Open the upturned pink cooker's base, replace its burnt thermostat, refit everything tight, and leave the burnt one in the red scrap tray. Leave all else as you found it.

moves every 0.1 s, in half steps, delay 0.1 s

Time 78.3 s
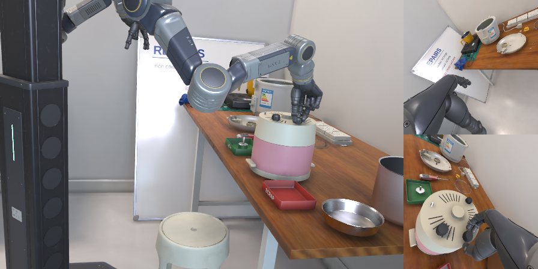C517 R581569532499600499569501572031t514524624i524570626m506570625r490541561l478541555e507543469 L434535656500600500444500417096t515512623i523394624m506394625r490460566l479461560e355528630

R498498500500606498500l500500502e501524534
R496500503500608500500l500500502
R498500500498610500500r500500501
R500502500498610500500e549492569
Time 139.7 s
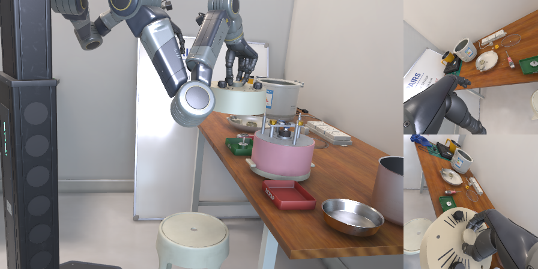C517 R530546531500600500568500573032t516524624i524570625m506571625r490543556l478542551e498553466 L474536642500600500422500438096t515512623i523394624m506394625r490460566l479461560e387528640

B500500427
B500500424
B500500421
B500500420
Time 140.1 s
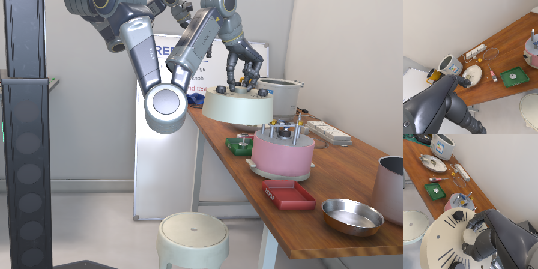C517 R530546504500600500583500556032t516524624i524570625m506571625r490543556l478542551e484553447 L500536624500600500410500457096t515512623i523394624m506394625r490460566l479461560e414528642

B500500418
B500500417
B500500416
B500500416
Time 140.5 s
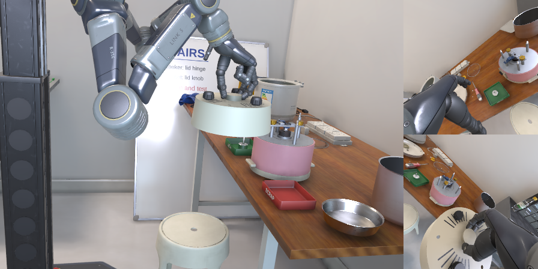C517 R522546474500600500594500534032t516524624i524570625m506571625r490543556l478542551e464553431 L524536598500600500402500481096t515512623i523394624m506394625r490460566l479461560e445528637

B500500416
B500500418
B500500419
B500500421
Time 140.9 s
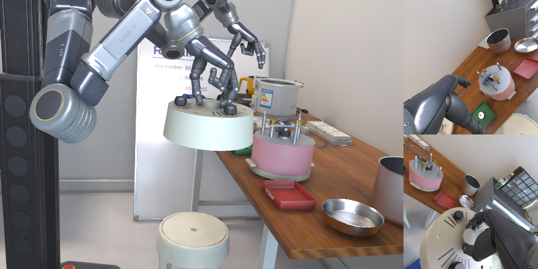C517 R506546447500600500600500509032t516524624i524570625m506571625r490543556l478542551e439553420 L540535566500600500400500506096t515512623i523394624m506394625r490460566l479461560e473528624

B500500424
Rt502527491 B500500428
B500500431
B500500435
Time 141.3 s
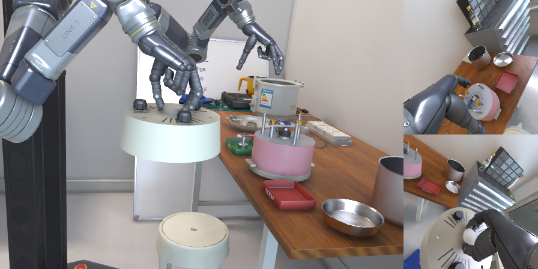C517 R487546426500600500599500486032t515524624i524570625m506571625r490543556l478542551e415553415 L547535535500600500404500529096t515512623i523394624m506394625r490460566l479461560e496528606

B500500439
R498498502 B500500444
B500500449
B500500455
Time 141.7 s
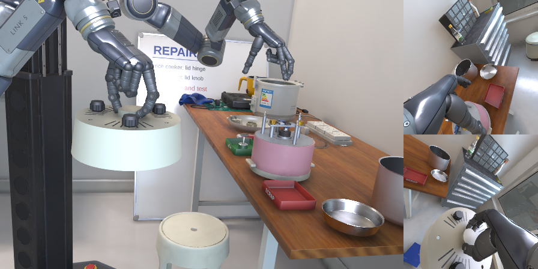C517 R469546413500600500595500468032t515524624i524570625m506571625r490543556l478542551e395553416 L547535510500600500411500546096t515512623i523394624m506394625r490460566l479461560e510528588

B500500461
B500500467
B500500474
B500500480
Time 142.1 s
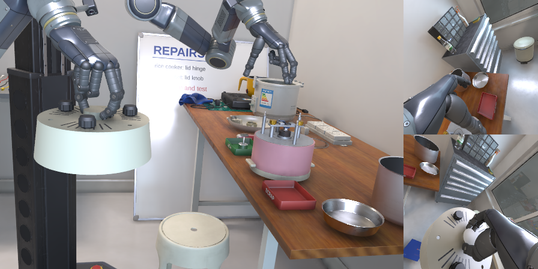C517 R456546407500600500590500457032t515524624i524570625m506571625r490543556l478542551e383553418 L545535494500600500417500555096t515512623i523394624m506394625r490460566l479461560e518528575

B500500486
hold
hold
hold
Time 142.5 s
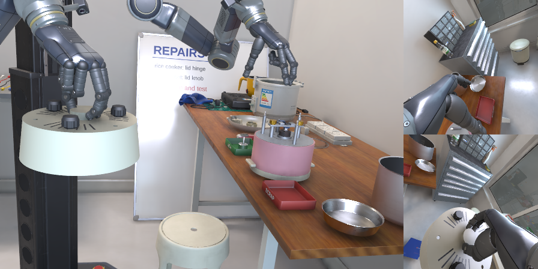C517 R453546406500600500589500454032t515524624i524570625m506571625r490543556l478542551e378553419 L544535489500600500419500558096t515512623i523394624m506394625r490460566l479461560e520528570

hold
hold
L498500502t500499500i500502501m500501500
L501502508500504500500t500491501i500512501m500509500
L502506516500510500500t500488501i500514501m500512500
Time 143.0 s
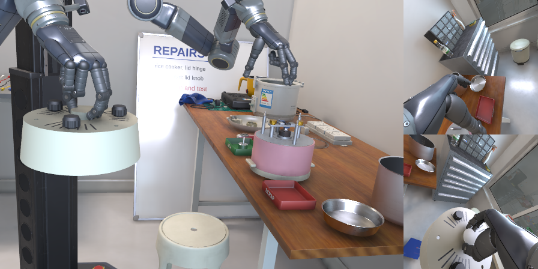C517 R453546406500600500589500454032t515524624i524570625m506571625r490543556l478542551e379553419 L545536490500600500419500558096t515512623i523395624m506394625r490460566l479461560e520528570

L506510523500516500500t500486501i501511500m500512500
L509512531500522500500t500489500i501510500m500512500
L512518539500528500500t500490500i500511500m500512500
L515522546500532500500t500488500i500511500m500512500
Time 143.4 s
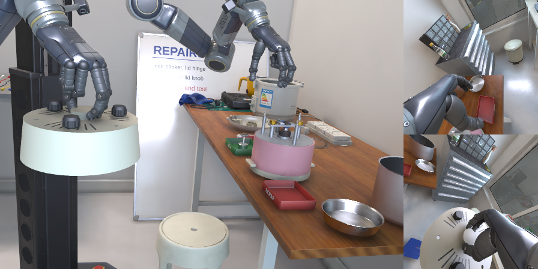C517 R453546406500600500589500454032t515524624i524570625m506571625r490543556l478542551e379553419 L546538494500600500426500567071t515496625i524411626m506409625r490460566l479461560e517531575

L516526552498536500500t500488500i500511500m500512500
Rt502526492 L517528556498540500500t500489500i500512500m500512500
L519528560500542500500t500491500i500506500m500511500
L521528559500544500500t500493500i500505500m500505500e476504530
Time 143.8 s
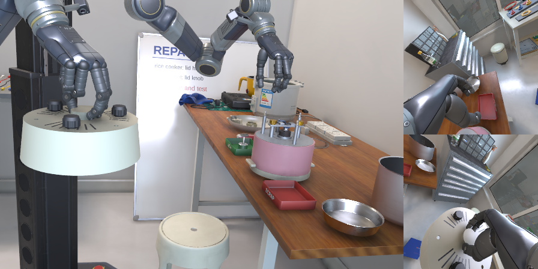C517 R453546406500600500589500454032t515524624i524570625m506571625r490543556l478542551e379553419 L550544505500600500446500584041t515482624i524427626m506425625r490460566l479461560e509537584

L519528560500544500500t500497500m500503500
L519528560500542498500t500500499
L519528558500542498500t500493499i499505499m500505499r500500499l500499499
L519530558502544500500t500498500i500501500m501500500l500499500
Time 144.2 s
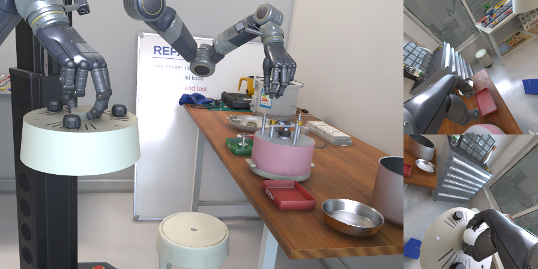C517 R453546406500600500589500454032t515524624i524570625m506571625r490543556l478542551e378553419 L555550518500600499476500597030t515476624i524431626m506431625r490460566l479461560e504538590

L519530558502544500500i500499500
L519528558500544500500m500498500
L519528560500542498500
L519528558500542498500
